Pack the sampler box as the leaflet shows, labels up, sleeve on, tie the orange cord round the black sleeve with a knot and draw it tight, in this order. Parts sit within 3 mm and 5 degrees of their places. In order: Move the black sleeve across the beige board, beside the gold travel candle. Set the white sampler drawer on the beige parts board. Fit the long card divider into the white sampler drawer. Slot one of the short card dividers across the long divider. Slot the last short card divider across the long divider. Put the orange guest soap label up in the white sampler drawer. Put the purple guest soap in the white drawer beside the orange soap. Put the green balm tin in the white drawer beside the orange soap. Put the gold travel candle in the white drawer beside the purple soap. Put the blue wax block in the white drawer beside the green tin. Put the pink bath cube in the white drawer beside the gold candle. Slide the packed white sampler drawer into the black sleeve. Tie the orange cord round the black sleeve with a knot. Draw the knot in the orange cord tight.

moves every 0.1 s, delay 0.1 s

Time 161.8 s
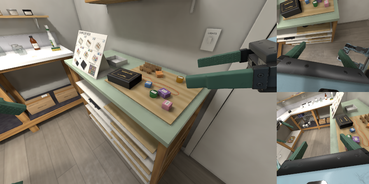C536 R525523305423540550557506582110e613560295 L452537276536579549550528418110e365532247 E489536

hold
R500497500 L500497500
R500491499e505489496 L500491499e504498507
R500483499501500500500e508480492 L500483499501500500500e506493509
R501476499e508474491 L501477499e506486507
R501473499e505471494 L501473499e506481506
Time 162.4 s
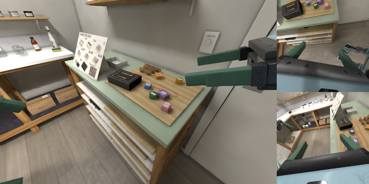C536 R525522307423539551557505582110e615559294 L451536278536579550550528418110e367535252 E489536

R500473499e503472495 L500473500e506481504
R500475499e503474494 L500476500e504481501
R500477500e504477492 L500478500501500500500e503481498
R500477500e504476492 L500477499e503481497
R500479500e504479491 L500479500e502482496
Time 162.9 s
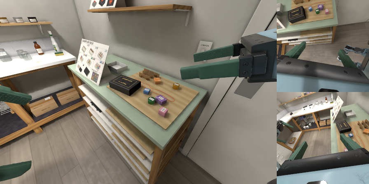C536 R524522311423539551557505582110e616558296 L450536282536579550550529418110e368538257 E489536

R500481500e504480490 L500481501e502483495
R500485501e505482488 L500484501499500500500e502486494
R499492502e506488487 L500492501e502493494
R499500503499500500500 L500500502499500500500e501501498
hold
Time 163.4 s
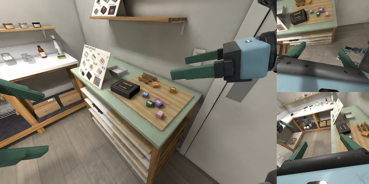C536 R522527318423540550556505582110e617562297 L449542290536579549550528418110e368544261 E489536

hold
hold
hold
hold
B502502499
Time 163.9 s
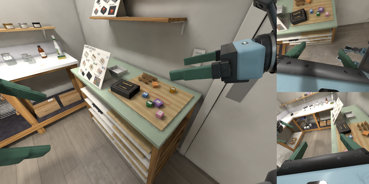C536 R522527318423540550556506582110e617562297 L449541289536579549550528418110e368544261 E489536

B504504498
B506507496
B509509494
B512511493
B514514492
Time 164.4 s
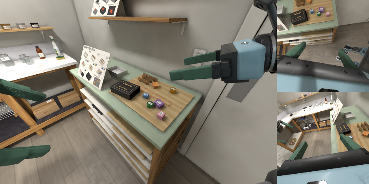C536 R522527318423540550556506582110e617562297 L449541289536579549550528418110e368544261 E489536

R500500501 B516517490
B519519489
L498500500 B521520488
B523522486
B525525485
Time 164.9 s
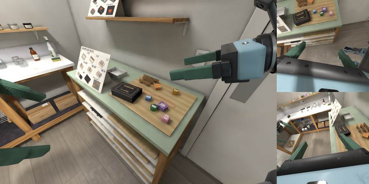C536 R522527318423540550556506582110e617562297 L449541289536579549550528418110e368544261 E489536

B527527484
B529529483
B530530482
B532531481
B533533480
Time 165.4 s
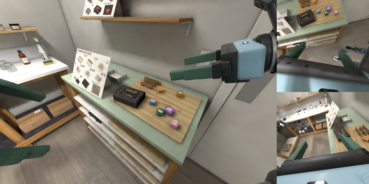C536 R522527318423540550556506582110e617562297 L449541289536579549550528418110e368544261 E489536

B535534480
B536535479
B537536478
B538538477
B539538477
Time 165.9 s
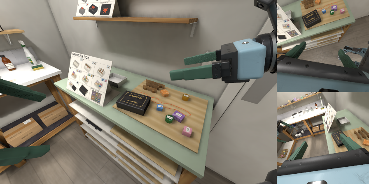C536 R522527318423540550556506582110e617561297 L449541289536579549550528418110e368544261 E489536

B540539477
B540539476
B540539476
B541539476
B540539477
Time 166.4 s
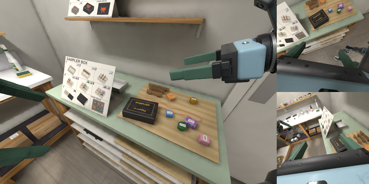C536 R522527318423540550556506582110e617562297 L449541289536579549550528418110e368544261 E489536

B540539476
B539539477
B539538477
B539537477
B538536478
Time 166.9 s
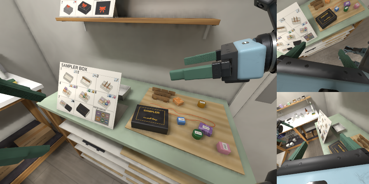C536 R522527318423540550556505582110e617561297 L449541289536579549550528418110e368544261 E489536

B536536479
B535535479
B534533480
B533532481
B531531482
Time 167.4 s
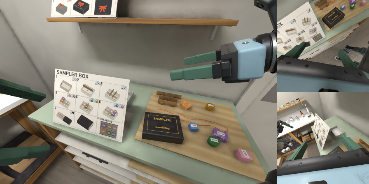C536 R522527318423540550556506582110e617561297 L449541289536579549550528418110e368544261 E489536

B529529482
B527526483
B525525485
B523523486
B521521487
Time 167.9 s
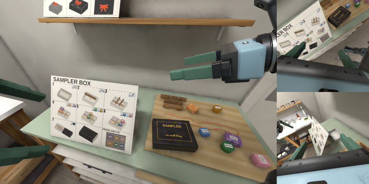C536 R522527318423540550556506582110e617561297 L449541289536579549550528418110e368544261 E489536

B519519489
B517517490
B515515491
B512512493
B509509495
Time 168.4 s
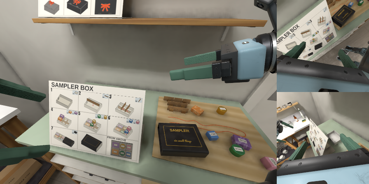C536 R522527318423540550556506582110e617561297 L449541289536579549550528418110e368544260 E489536

B507507496
B505505497
hold
hold
hold
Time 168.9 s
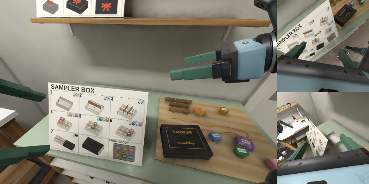C536 R522527318423540550556506582110e617561297 L449541289536579549550528418110e368544261 E489536

hold
hold
hold
E495502
E474509
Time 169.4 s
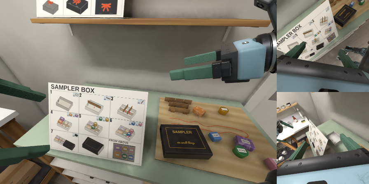C536 R522527318423540550556506583110e617561297 L449541289536579549550528418110e368544260 E488537

E441519
E409530
E388537
E387538
E405532
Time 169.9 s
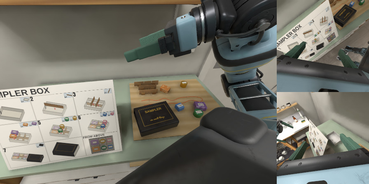C545 R483525323409540512515506599110e577559344 L430539265511579560581528448110e369542203 E463545

E439520
hold
hold
hold
hold
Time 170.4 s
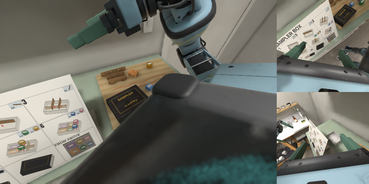C549 R465524319409540492494506600110e552558360 L425538251498579561590528466110e378541178 E451549

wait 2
R506506504500498499460
R512512510501497499460
R518519516502495498460e544511489
R522523518502494497460e547514485
R525525519502493497460e528530483
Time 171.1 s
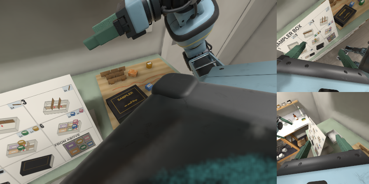C549 R471530323410542488488504599068e568564355 L425538251498579561590528466110e379541178 E451549

R527527521502492496465e508546483
R528530524502492496500e503547481
R530533526502492496500e512537478
R533534526503491495500e515530477
R534534526503490495500
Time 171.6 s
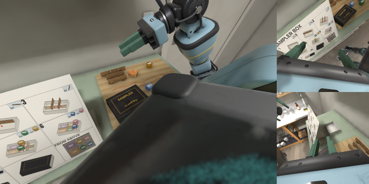C549 R487545336416549476473502596026e575585344 L425538251498579561590528466110e379540178 E451549

R533536524503490495500
R531539517502491495500e516518479
R531541509502492495500e530509475
R532544500503492495500e538504470
R531545494503491495500e538501468
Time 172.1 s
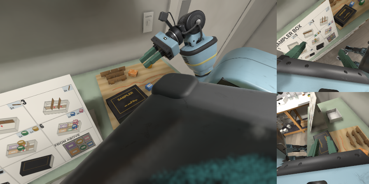C549 R504566344425556465457500591026e587594330 L425538251498579561590528466110e379541178 E451549

R530546492502491495500e534500467
R530546492502492496500e531498467
R527545492502493496500e526498469
R521544492502494496500e523495474
R509540492502495497500e514498480
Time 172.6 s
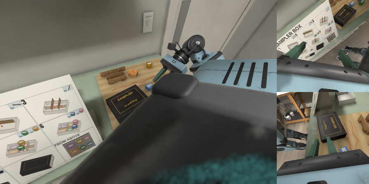C549 R520590340435562457444500583026e602593313 L425538251498579561590528466110e378541178 E451549

R499536492e505505485
R495527494
R495518496
R497507498
R499502499
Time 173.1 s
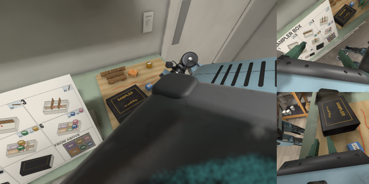C549 R519605337438564455442500581026e603595308 L425538251498579561590528466110e379541178 E451549

hold
hold
R496502498
R492504495
R487507493500500499500
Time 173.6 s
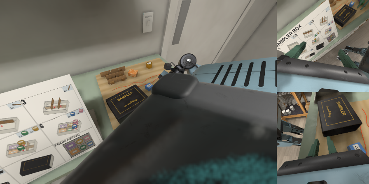C549 R518606336438564455442500581026e603596308 L425538251498579561590528466110e378541178 E451549

R484509491499499499500
R485511491
R488511492500500500500
R490510492
R491510492
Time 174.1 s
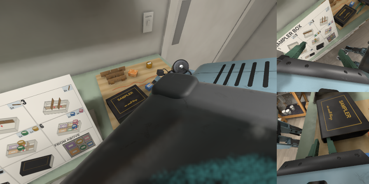C549 R510612331439565454441501581026e601598309 L425538251498579561590528466110e379541178 E451549

R493508495
R495505497
R498502498
R499501499
hold
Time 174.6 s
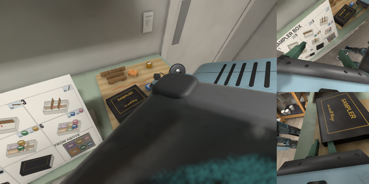C549 R508614329439565454441501581026e600599308 L425538251498579561590528466110e379541178 E451549

R500500500500500500474
hold
hold
hold
hold
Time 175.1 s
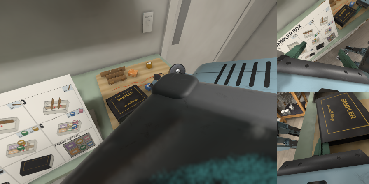C549 R508614329439565454441501581002e600599308 L425538251498579561590528466110e379541178 E451549

hold
R500495500
R500488500500501500500
R500479501500503500500
R500472502500507501500
R501469508500516501500
R503472516500523501500
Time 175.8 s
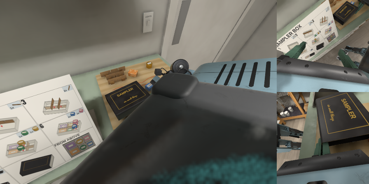C549 R508604330435565460448501585002e602597308 L425538251498579561590528466110e379541178 E451549

R508481530500526501500
R513491542500527501500
R517497549500527501500
R519500551500526500500
R520501552500527500500
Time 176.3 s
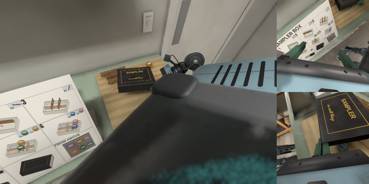C549 R514597350423564496495501600002e603598302 L425538251498579561590528466110e379541178 E451549

R520501552501527500500
R521501553501527500500
R521502553501526500500e494504505
R522502552501526500500e493504507
R522502551500527500500e493502510
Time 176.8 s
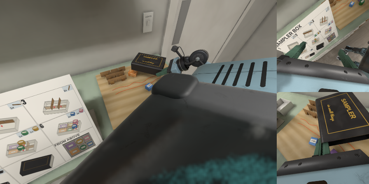C549 R526598379431564533544501590002e601600304 L425538251498579561590528466110e378541178 E451549

R522503551500526500500
R522504549501525499500
R518509540501521499500
R513512529501516500500
R507514516501509500500
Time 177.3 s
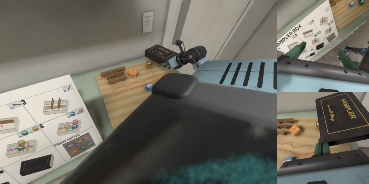C549 R537601403452565560578501562002e597601310 L425538251498579561590528466110e378541178 E451549

R503512506
R500507501
hold
hold
R500500500
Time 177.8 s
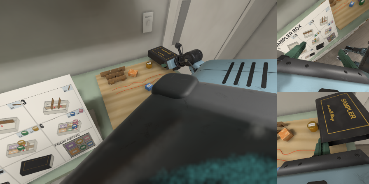C549 R538605406455564562581500558002e596602309 L425538251498579561590528466110e379541178 E451549

R500501500
R500506500500500499500
R500513500
R500517500
R501518500
R500513500
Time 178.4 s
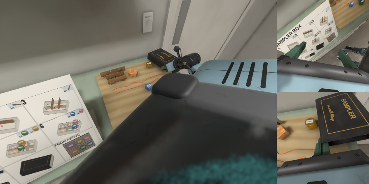C549 R538612406456565562581500558002e595604307 L425538251498579561590528466110e378541178 E451549

R500508500500500499512
R500503500
R500501500500500500500
hold
hold
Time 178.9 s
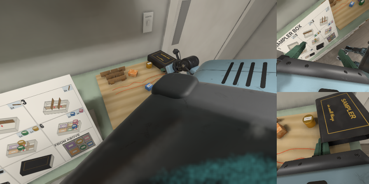C549 R538614406456565562581500558002e595604307 L425538251498579561590528466110e378541178 E451549

hold
hold
hold
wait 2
R503496496
R506491492
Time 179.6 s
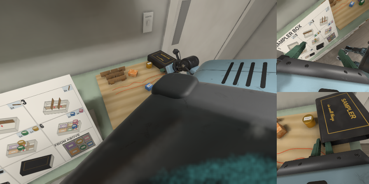C549 R538614406456565562581500558014e596604306 L425538251498579561590528466110e379541178 E451549

R509483487
R511475484
R510467484
R505462485500499500500
R489468486500496498500
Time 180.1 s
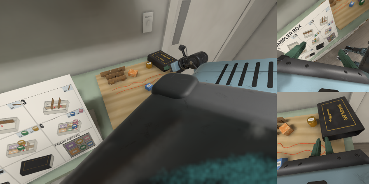C549 R543601398456565562581499558014e600600304 L425538251498579561590528466110e378541178 E451549

R473480486499492497510
R458491486498489497500
R449498486499487496500
R446501485499486496500
R446502484499485496500
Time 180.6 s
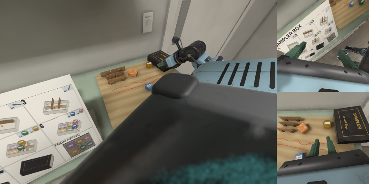C549 R524594390450569552569496572024e599594317 L425538251498579561590528466110e378541178 E451549

R445502484499485496500
R445502485499486496500
R447502485498486496500e481477537
R448502485498486496500
R452501486499487497500
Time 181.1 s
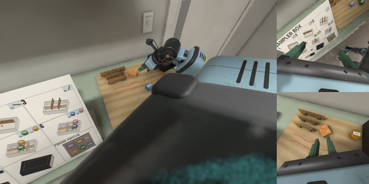C549 R495595382444575536547493588024e590581337 L425538251498579561590528466110e378541178 E451549

R458502488499489497500e470493525
R457502488499489497500e459511519
R451502486499487497500e449519516
R447501484499486497500e443517514
R446501484499485496500e441512511
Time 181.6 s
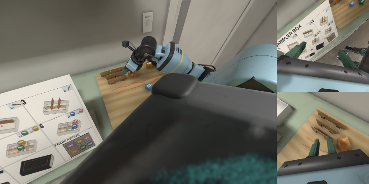C549 R470596375443579522526492596024e567585348 L425538251498579561590528466110e378541178 E451549

R447501484499485496500
R447501484499486496500
R448502484499487496500
R448502484499486496500
R448502484499486496500
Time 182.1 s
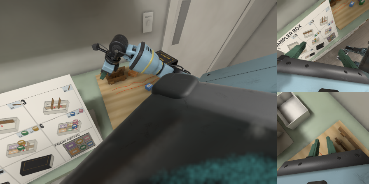C549 R441598366446584505498494600024e535585350 L425538251498579561590528466110e378541178 E451549

R448502484499486496500
R449502484499486496500
R449502484499487496500
R450501485499487497500
R453501486499488497500
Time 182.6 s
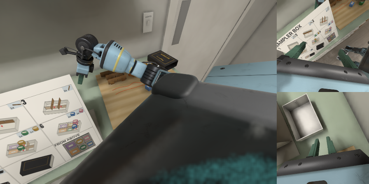C549 R412599357454588489472497596024e505576344 L425538251498579561590528466110e378541178 E451549

R457502488499489497500
R466502490500491498500
R476501493500494499500
R488501497
R497500500500499500500
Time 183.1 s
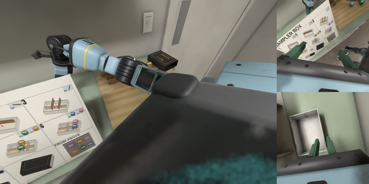C549 R394599352461590480456500590024e486563335 L425538251498579561590528466110e379541178 E451549

R500501501500500500500
R500500501
R500501500
R501505500
R501512500
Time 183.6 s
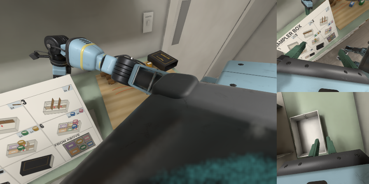C549 R394600352461590480456500590024e486563335 L425538251498579561590528466110e379541178 E451549

R501520501
R501525500
R501525500
R501522500
R501516500
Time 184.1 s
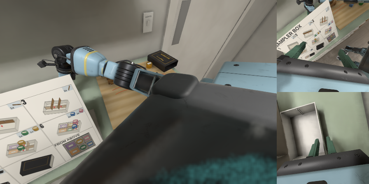C549 R394612352461590480456500590024e487568334 L425538251498579561590528466110e379541178 E451549

R500510500
R499504500
hold
hold
R501500500500500500476
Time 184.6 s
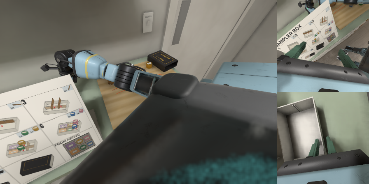C549 R394615352461590480456500590024e487569333 L425538251498579561590528466110e379541178 E451549

hold
hold
hold
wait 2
R500495500
R501490501
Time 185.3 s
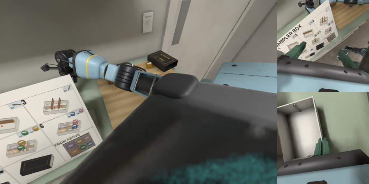C549 R395615352461590480456500590002e487569333 L425538251498579561590528466110e378541178 E451549

R508484504e508503507
R518481508e517508513
R531483514e528511520
R539485519e536510522
R544488520e538511522
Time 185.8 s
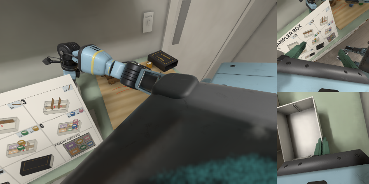C549 R405606357461590481456500590002e499573342 L425538251498579561590528466110e379541178 E451549

R544487520499500500500e538509519
R544488520
R544487519
R545489516
R545491511500501500500
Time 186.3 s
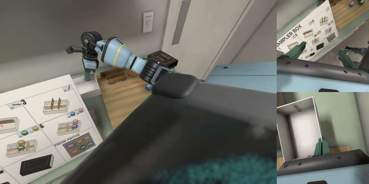C549 R429599367461590481456500590002e519576351 L425538251498579561590528466110e379541178 E451549

R546494501
R547497491
R547499485
R548500483
R548500483e548505497
